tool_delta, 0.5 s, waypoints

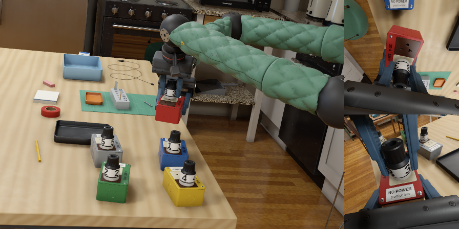R 71 536 1577, -12 52 -85, -99 1 14, 70. L 63 483 1570, 6 94 34, -99 1 16, 35. Camera 1442, 5 33 94, 99 -14 0

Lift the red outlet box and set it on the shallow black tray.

R508500495500506499490 L502501514501500500491
